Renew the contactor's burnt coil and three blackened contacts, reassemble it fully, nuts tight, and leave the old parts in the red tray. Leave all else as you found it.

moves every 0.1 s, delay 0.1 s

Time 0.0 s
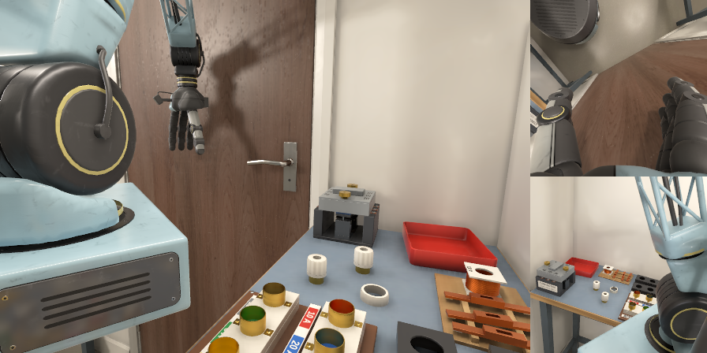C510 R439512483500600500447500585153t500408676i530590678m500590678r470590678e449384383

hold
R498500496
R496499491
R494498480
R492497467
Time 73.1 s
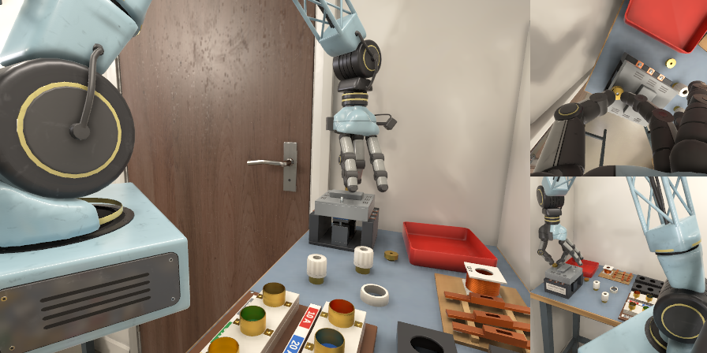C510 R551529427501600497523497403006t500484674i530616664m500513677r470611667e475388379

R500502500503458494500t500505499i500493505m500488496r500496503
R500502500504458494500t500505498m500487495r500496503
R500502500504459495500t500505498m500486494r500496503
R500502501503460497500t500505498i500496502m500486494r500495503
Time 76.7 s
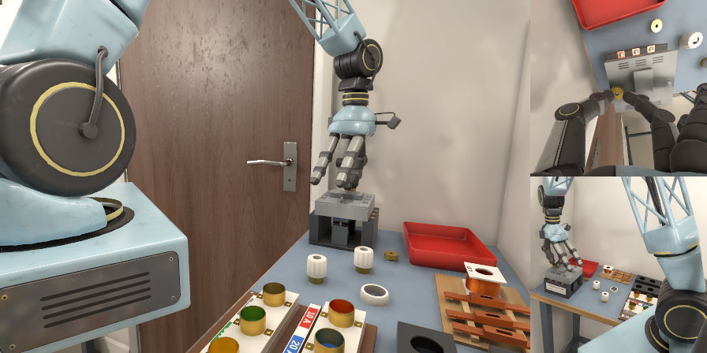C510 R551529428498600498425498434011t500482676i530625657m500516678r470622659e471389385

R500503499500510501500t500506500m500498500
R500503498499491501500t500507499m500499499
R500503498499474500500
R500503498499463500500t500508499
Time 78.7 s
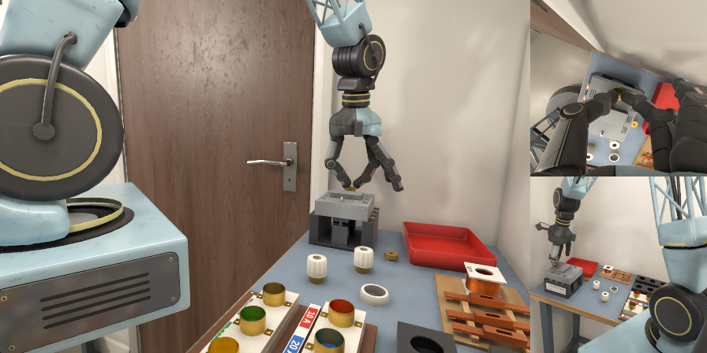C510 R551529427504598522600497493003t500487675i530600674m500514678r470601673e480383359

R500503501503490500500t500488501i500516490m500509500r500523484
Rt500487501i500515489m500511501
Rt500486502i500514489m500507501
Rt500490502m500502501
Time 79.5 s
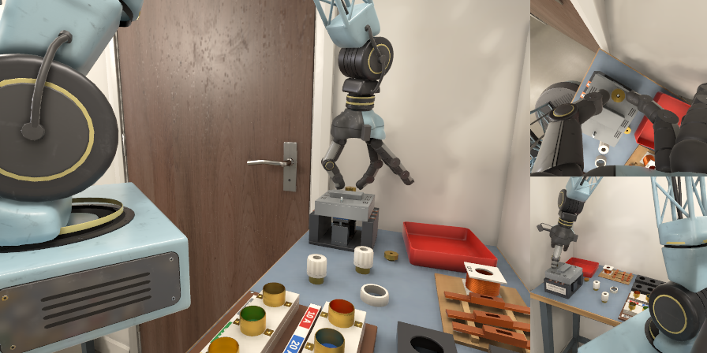C510 R551529427503597524600497500026t500474676i530625657m500523678r470624657e482383358

R500499501494519500500
R499499502493524500500
R500498501492526501500
R500498501493530502500
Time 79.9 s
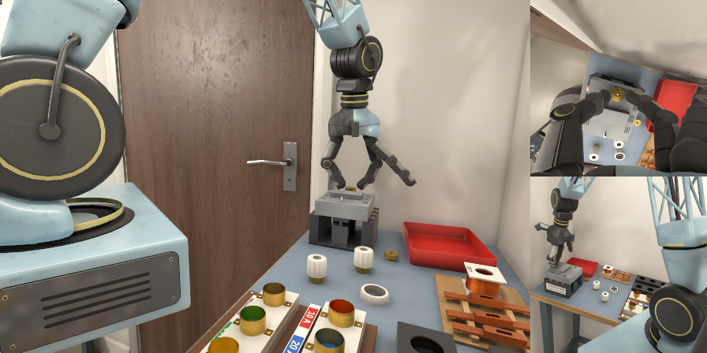C510 R551529427508599511593497463025t500475676i530625657m500523678r470624657e477383365

R500498501496535502500
R499499501497538501500
R499498500497539502500
R500498501496540504500
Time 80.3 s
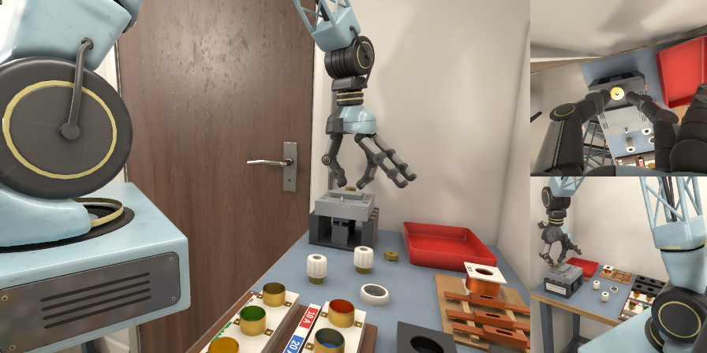C510 R551528427508600502558497419025t500475676i530625657m500523678r470624657e473384372

R501499501496540507500
R501500501497539506500
R501501500499539503500
R499502499500539501500t500504500m500496500
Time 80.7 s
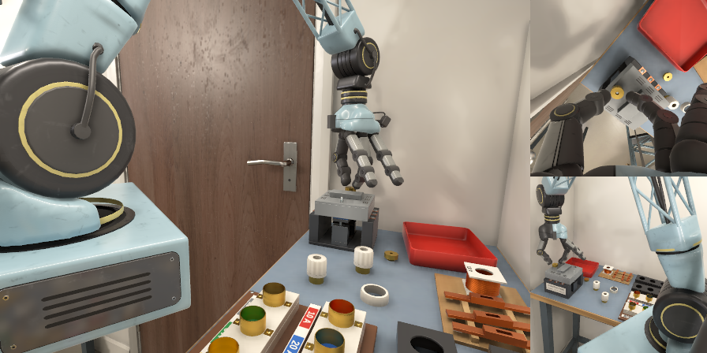C510 R551528427501600497510497401025t500475676i530625657m500523678r470624657e473387380

R500502500500539500500t500505500m500494500
R500502500499539500500t500505500
R500502500500539500500t500505500m500494500
R500502500500535500500t500505500m500494500
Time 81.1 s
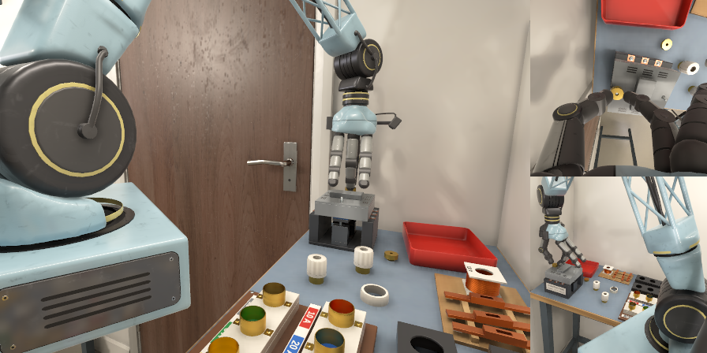C510 R551529427498600497448497415013t500480676i530625657m500516679r470624657e471389385

R500502499500527500500t500505500m500494500
Rt500506500m500500499
R500503500500495500500t500506500m500500499
R500503499499479500500t500507499
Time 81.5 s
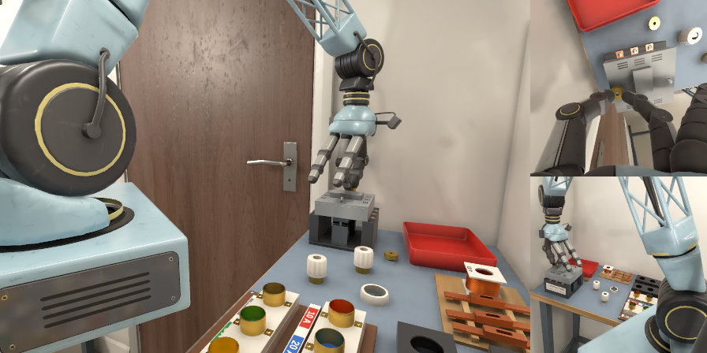C510 R551529428498600498436497423011t500482677i530625657m500516679r470624657e470389386

R500503498499467500500t500507499
R499503498500461500500t500507499
R499503498500459501500t500507499
R499503498499459501500t500503499m500498500
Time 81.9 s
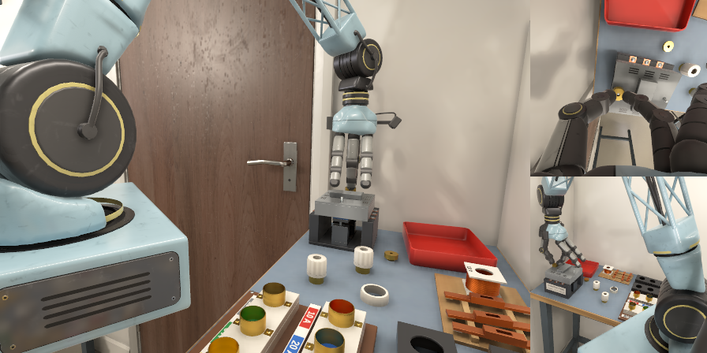C510 R551528427500600497483498401007t500486677i530625657m500516678r470624657e472388382

R499504499499459500500t500506497i500498501m500492497r500498502
R498504499500459498500t500509496i500495505m500485494r500493506
R498504498501459495500t500511495i500493506m500482492
R498504497502459494500i500492506r500492506
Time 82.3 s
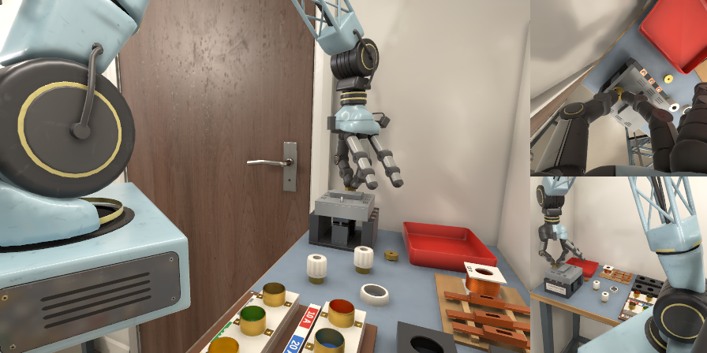C510 R551528428507600500547497412003t500488675i530619662m500514678r470618662e473386377

R499504497503459495500i500492506r500492506
R500504497502459497500i500492506r500492506
R500504498501459498500i500492505r500492505
R501504498502462498500i500492505r500492505
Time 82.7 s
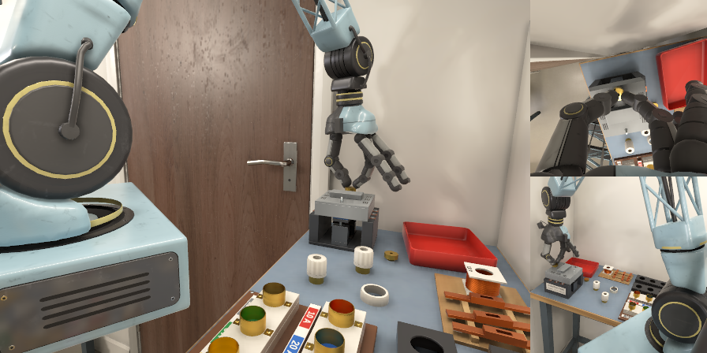C510 R551528427509599508585497447003t500488675i530611668m500514678r470610668e475384369

R501504497505467498500i500492505r500492505
R501504497507470498500i500492505r500492505
R501504498507473498500t500508497i500497502m500485494r500497502
R501504498506476499500t500499499i500509494m500495497r500509494
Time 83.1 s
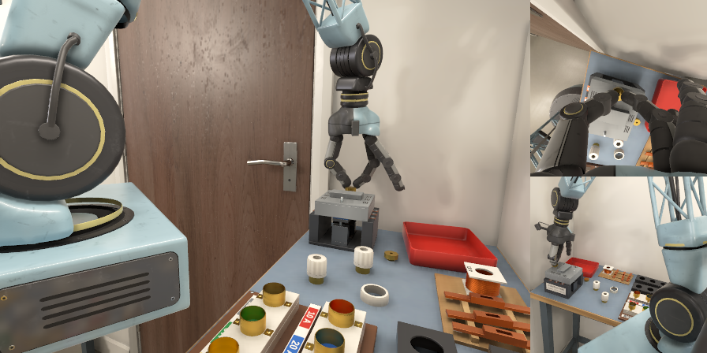C510 R551528427505598521600497491003t500488675i530602673m500514678r470602674e479383361

R501504499504484499500t500490500i500516490m500505499r500519487
R501503500502492500500t500488501i500516489m500508500
Rt500486501i500514489m500510501r500514489
Rt500486502i500509492m500506501r500508493
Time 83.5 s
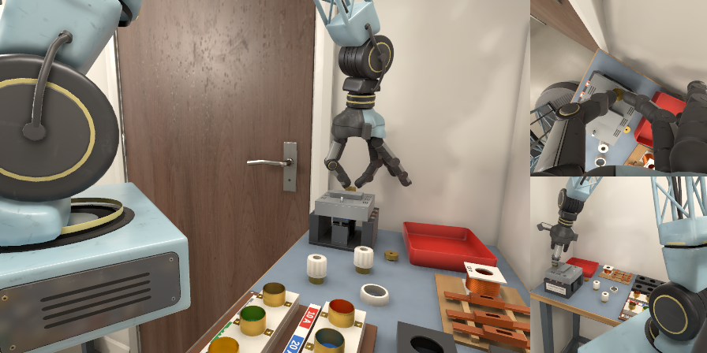C510 R552529427502597524600497502017t500480675i530619662m500520678r470620661e482383358

Rt500489502
Rt500496501
Rt500502500
R500500500498505499500
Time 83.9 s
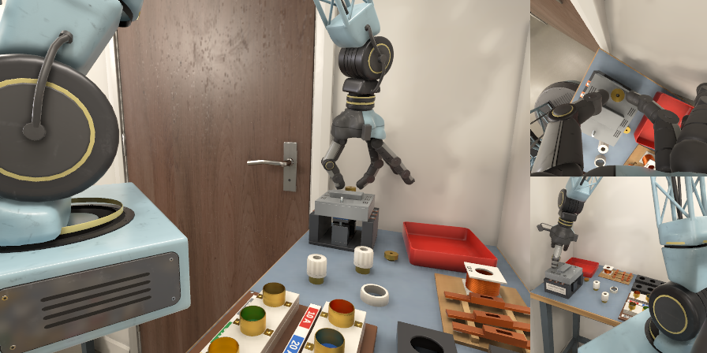C510 R551529427503597524600497502028t500472676i530624657m500523678r470625657e482383358

R499500500496513500500
R498499502494520501500t500502500
R499498502493525501500
R500498502492527501500
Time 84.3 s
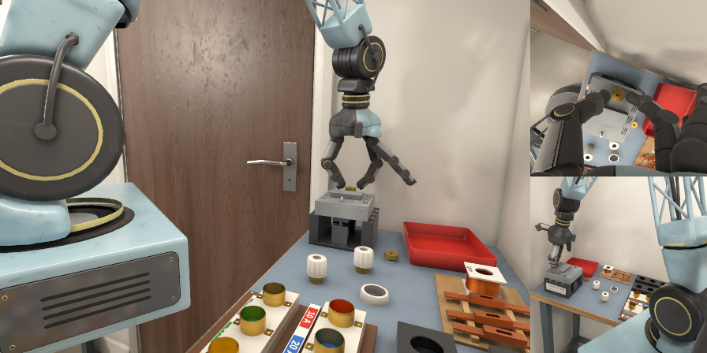C510 R551529427507599515597497475025t500475676i530625657m500523678r470625657e478383364

R500498501494531502500
R500499501496535501500
R499499500497538501500
R499498501497539503500
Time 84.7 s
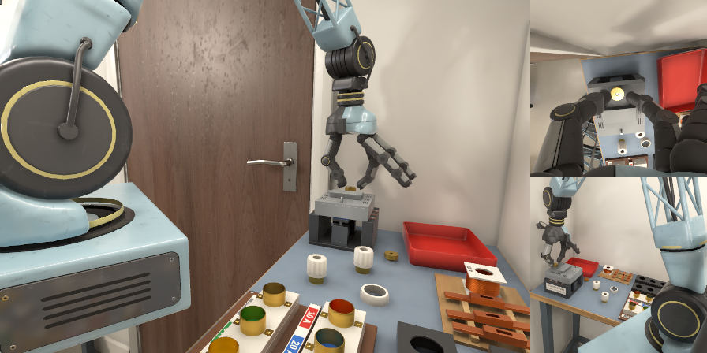C510 R551528427509599505573497432025t500475676i530625657m500523678r470625657e473384371

R501498501496539505500
R501499500496540506500
R501500501497540505500
R500501500499539503500
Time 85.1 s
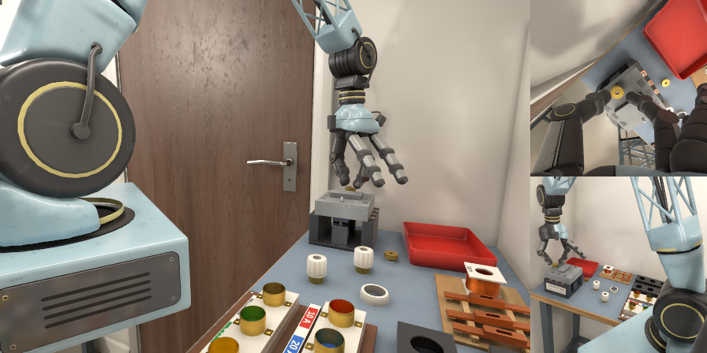C510 R551528427501600496515496401025t500475676i530625657m500523678r470625657e473387379

R499502500500539501500t500504500m500497500
R499502500500539500500t500505500m500496500e497503508
R500502500500539500500t500505500m500495500
R501502500500540500500t500505500m500495500
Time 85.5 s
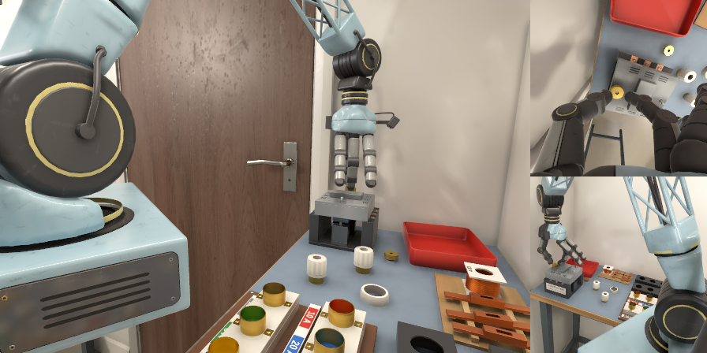C510 R551529427499600497465496407017t500479676i530625657m500519678r470625657e472389383

R500502500500535500500t500505500m500495500
R499503500500526500500t500505500m500495500
R500503499500510500500t500505500m500495500
R500502498499493500500t500505500m500501500
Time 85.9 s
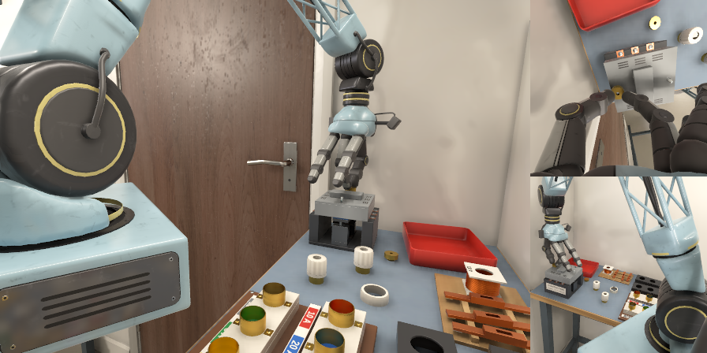C510 R551529428498600498433497426011t500482676i530625657m500516678r470625657e470389386

R500503498499478500500t500506500m500501500
R500503499500466500500t500507499
R500503498500460501500t500507499
R500503498499459501500t500507499
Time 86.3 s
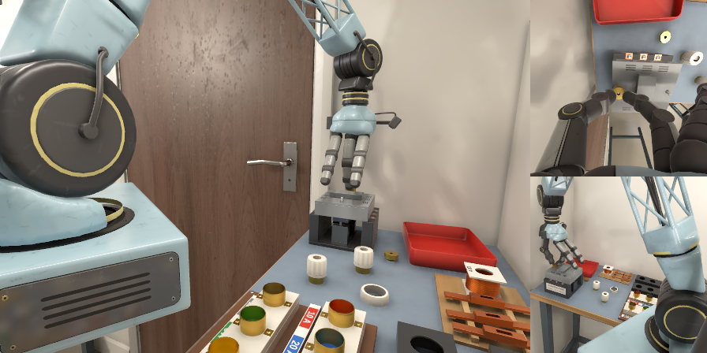C510 R551528428499600497469497405010t500484677i530625657m500517678r470625657e472389383

R499503498499459500500t500505498i500499501m500494498r500499501
R499503497499459500500t500509496i500495504m500487495r500494505
R499504497500459498500t500513494i500493506m500480492r500493506
R500504498501459495500t500512495i500492506r500492506
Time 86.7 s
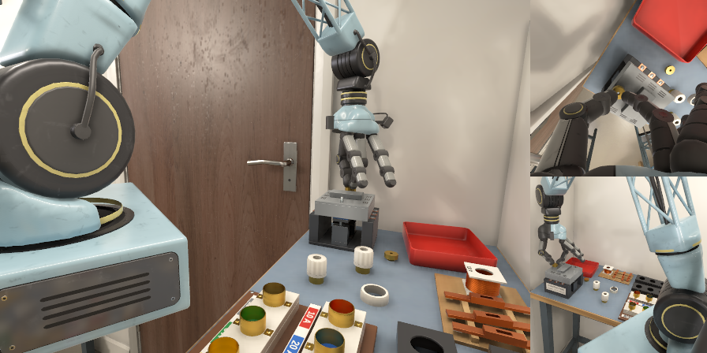C510 R551528427503600498534497406003t500488675i530620661m500514678r470619661e474387379

R500504498503459494500i500492506r500492506
R500504498503459495500i500492506r500492506
R501504498503459496500i500492505r500492505
R501504499502460498500i500492505r500492505
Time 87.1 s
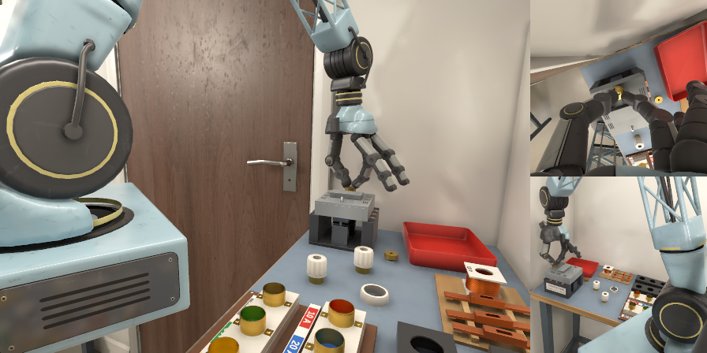C510 R551528427509599507581497441003t500488675i530610668m500514678r470610668e474384370

R502504499502463498500i500492505r500492505
R502504499505467498500i500492505r500492505
R501504499507470498500i500492504r500492504
R502504500508473498500t500508497i500498501m500486494r500498501
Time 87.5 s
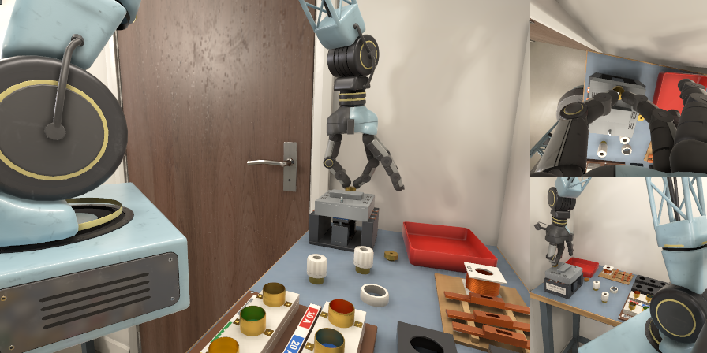C510 R551528427506598518598497483003t500488675i530600673m500514678r470600674e478383363

R501504500507476498500t500499499i500511494m500495497r500511494
R501504501505483499500t500490500i500520488m500505499r500520488
Rt500487501i500516489m500508500r500521485
Rt500486502i500513490m500509501r500512491
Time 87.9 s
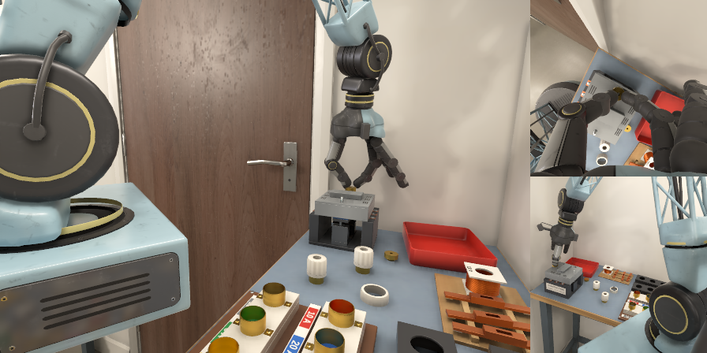C510 R552529427503597524600496501012t500484674i530618663m500519677r470620661e482383358

R499502501t500486503i500508493r500507494
Rt500488502m500502501r500503497
Rt500496501
Rt500501500i500502498
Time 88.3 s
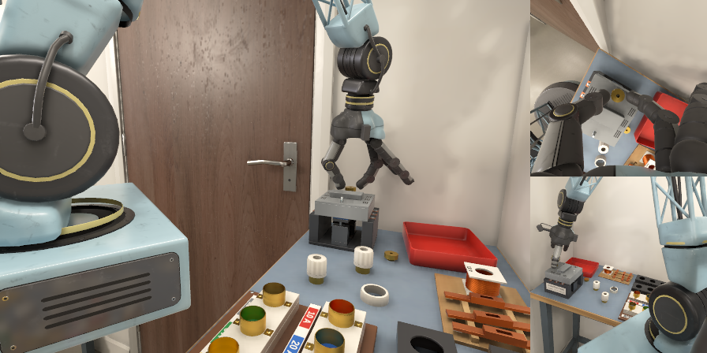C510 R551529427503597524600496502028t500471676i530622659m500523678r470624657e482383358

R500500500498505500500t500504500i500503497
R500499501496513500500
R499499502494520501500
R499498501493525502500
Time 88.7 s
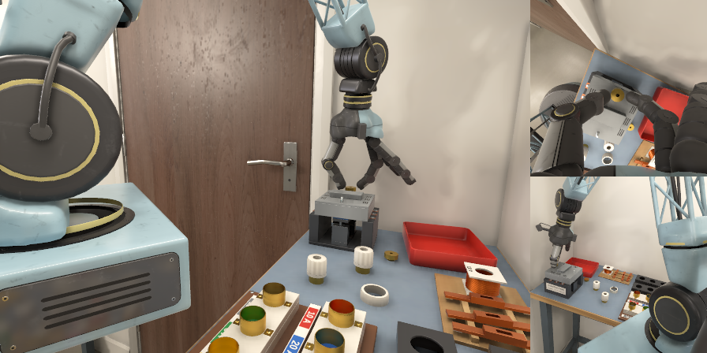C510 R551529427506598517598497480025t500475676i530622659m500523678r470624657e479383361

R499499501492527502500
R499498502494531502500
R499498501497535501500
R500498500497538501500
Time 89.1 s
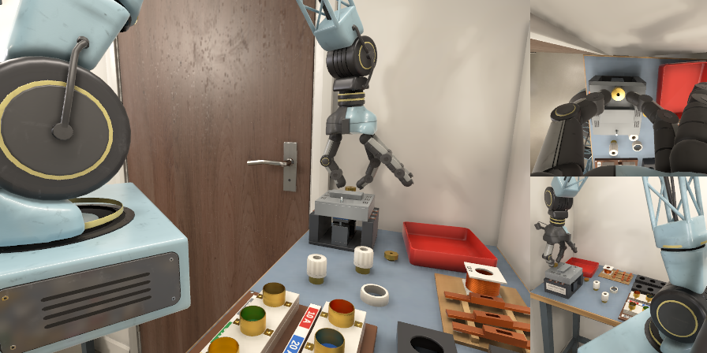C510 R551528427509599506577497437024t500475676i530622659m500523678r470624657e475384369

R500498500496539503500
R501499502496540505500
R501499501496540506500
R501500500498540505500
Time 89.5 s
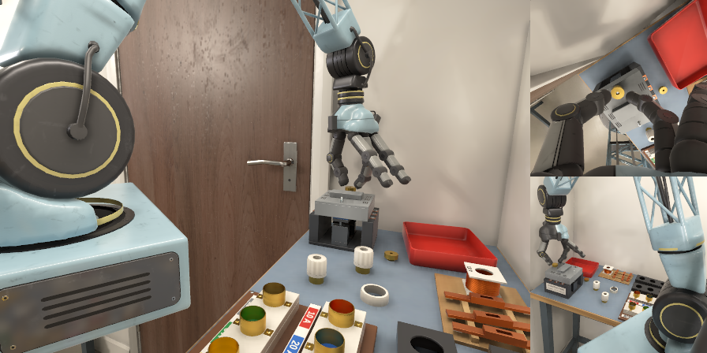C510 R551527427502600497529497404024t500475676i530622659m500523678r470624657e473386377

R500501500499540503500t500501500i500502498m500499500
R499502500500539501500t500505500m500495500
R499502501500539500500t500506500m500494500
R499502500500540500500t500506500i500503497m500494500e497503508
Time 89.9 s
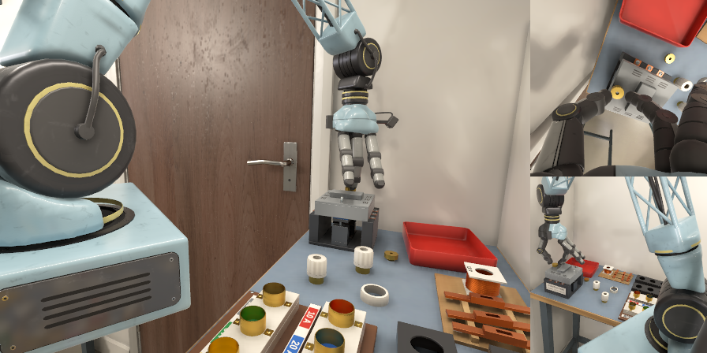C510 R551528427499600497477497403018t500478676i530621660m500519678r470624657e472388383

R500502500500540500500t500506500m500494500
R501502499500534500500t500506500m500494500
R500502499499526500500t500506500m500494500
R500503499499511500500t500507499m500499499
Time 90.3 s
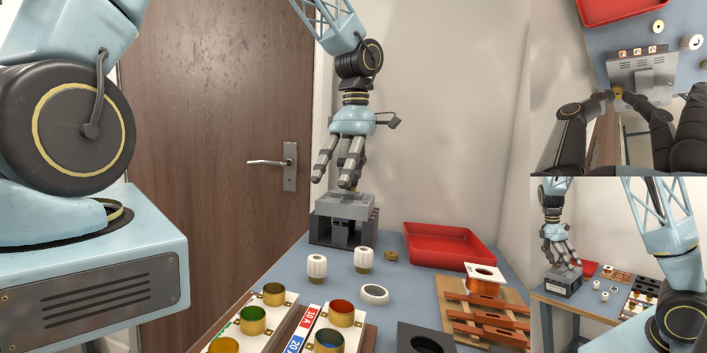C510 R551528428498600498433497426010t500482677i530621661m500515679r470624657e470389386

R500503499500493500500t500507499
R500503499500477500500t500508499
R500503498499466500500t500503499m500497499
R499503498499461501500t500506497i500503498m500491497r500498502
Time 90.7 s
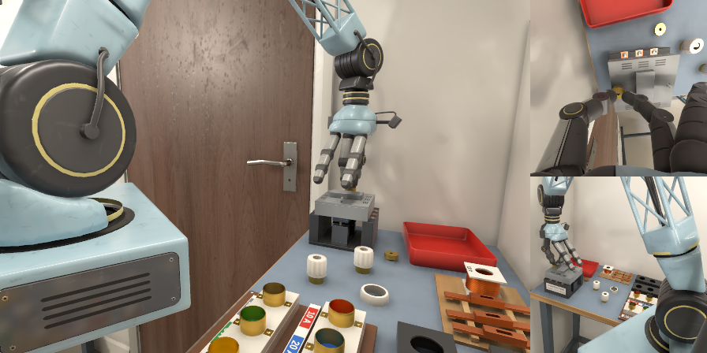C510 R551528428499600497461497408005t500486677i530621661m500514678r470624657e471389384

R499504498499459501500t500510495i500499501m500485494r500493506
R499504499500458500500t500512495i500494505m500481492r500493506
R500503499500458500500i500492506r500492506
R499503499500459499500i500491507r500492506
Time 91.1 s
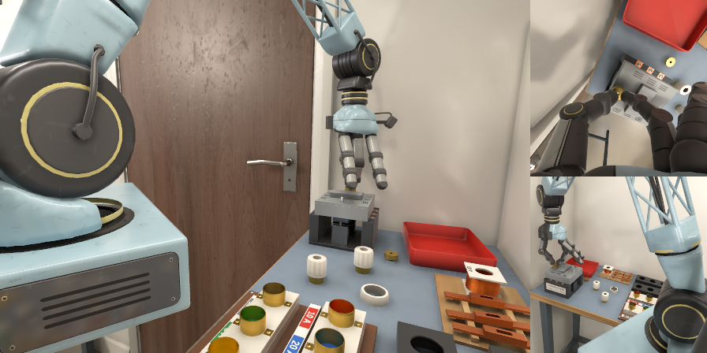C510 R551528427501600497512497401003t500487675i530617664m500514678r470618663e474388380

R499503499501459496500t500511495i500493505r500492506
R499503499503458494500i500492505r500492505
R499503499504458494500i500494504r500492505
R500503499503459496500i500494503r500492505
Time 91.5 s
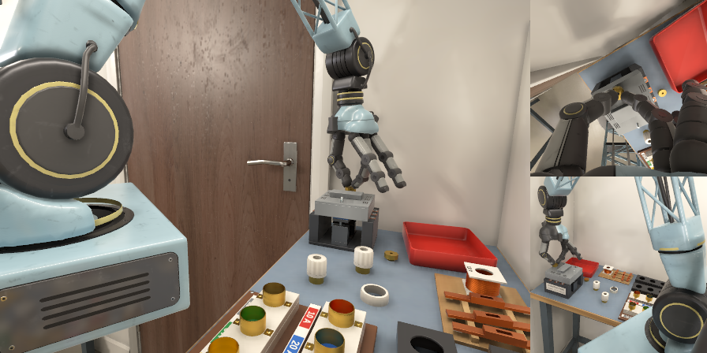C510 R551528427509599505571497430003t500487675i530607671m500514678r470607670e474385372

R501503499502460498500i500494503r500492505
R501503500502463499500r500492505
R501503499505467498500i500494503r500494503
R501503499507469498500i500494503
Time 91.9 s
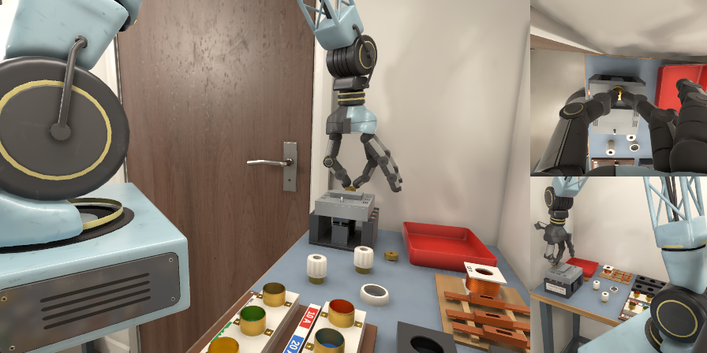C510 R551528427507599512595497468003t500487675i530601673m500514678r470599675e477383365

R501503500508472498500t500508496i500499500m500485493r500502499
R501503500507476499500t500499499i500512493m500495497r500514492
R500503501505484499500t500491500i500521487m500506499r500522486
R500503502502492500500t500488501i500520487m500509500
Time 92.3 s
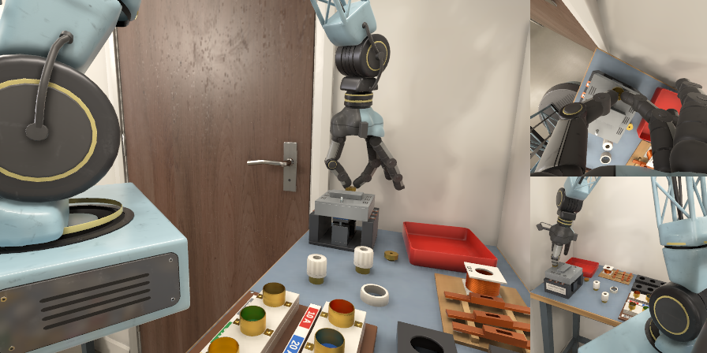C510 R551529427503597523600497500004t500486674i530609669m500514677r470609669e481383358

Rt500487502i500515488m500510501r500514490
Rt500486502i500509493m500506501r500509493
Rt500490502
Rt500496500
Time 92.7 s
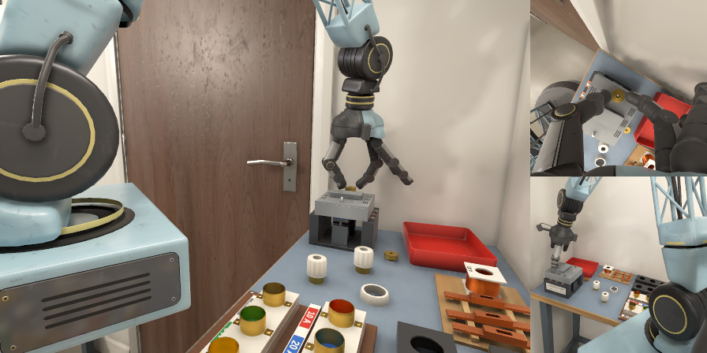C510 R551529427503597524600497502027t500473676i530624657m500523678r470624658e482383358

Rt500502500
R500500500499505500500
R499499500497513500500
R499499501494520500500t500502500
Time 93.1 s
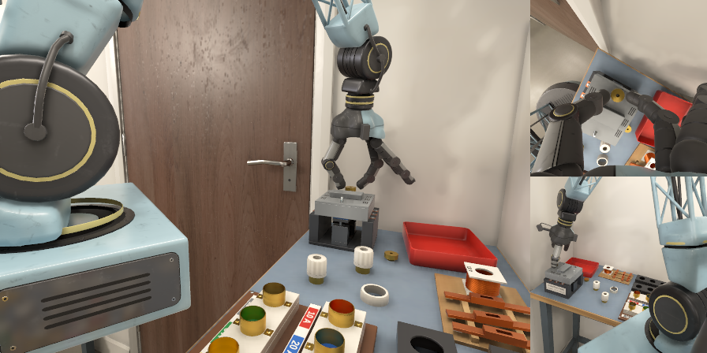C510 R551529427505598520599497489025t500474676i530625657m500523678r470625657e481383359

R499498501492525501500
R500498501492527502500
R500498501494530502500
R499499501497534501500
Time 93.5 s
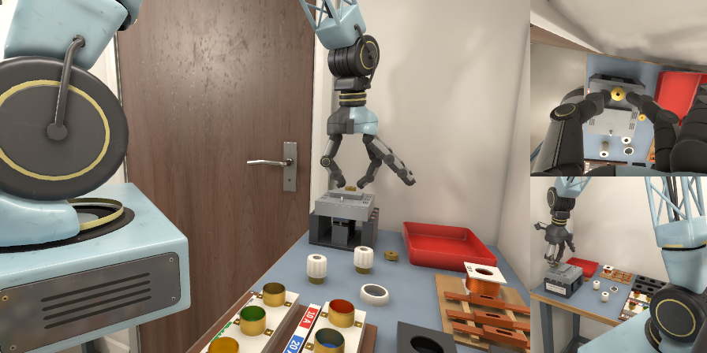C510 R551528427508599508586497449025t500475676i530625657m500523678r470625657e476384367

R499499501498538501500
R500498501496539503500
R501498501496539505500
R501499501496539506500
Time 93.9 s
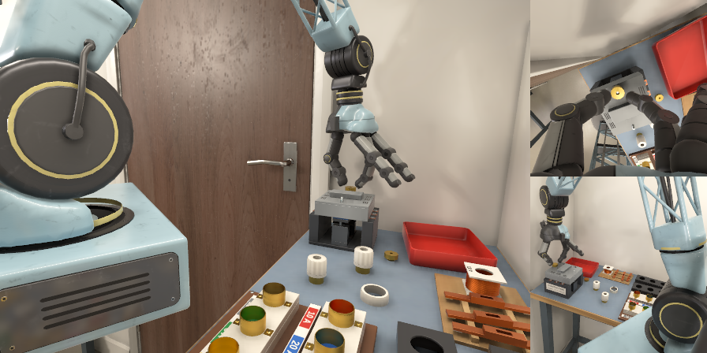C510 R551528427506600500551497414025t500475676i530625657m500523678r470625657e473385374

R501500500497540505500
R500501500499540503500
R499502500500540501500t500503500m500497500
R500501500500540500500t500505500m500496500e497503509
